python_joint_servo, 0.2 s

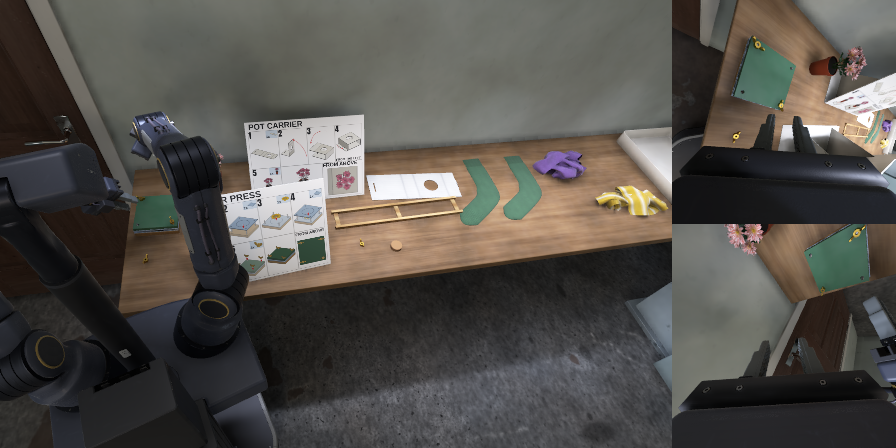R joints -55 22 -52 101 2 24 133, 570 -157 342, 67 11 -73, -59 68 -44, 40. L joints -6 42 19 98 -4 25 20, 510 -52 191, 20 -58 -79, -4 -81 58, 25. Torso joints 569. Base. Camera -431 -160 1172, 50 -34 -79, -46 -88 9
right.servo_j([-0.961, 0.386, -0.907, 1.764, 0.031, 0.414, 2.322])
right.gripper.move(0.040)
left.servo_j([-0.097, 0.736, 0.334, 1.710, -0.066, 0.436, 0.355])
left.gripper.move(0.025)
torso.move(0.569)
base.move(0.000, 0.000, 0.000)

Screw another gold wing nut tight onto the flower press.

right.servo_j([-0.959, 0.386, -0.906, 1.764, 0.032, 0.414, 2.321])
left.servo_j([-0.219, 0.762, 0.227, 1.726, -0.220, 0.487, 0.301])
left.gripper.move(0.040)
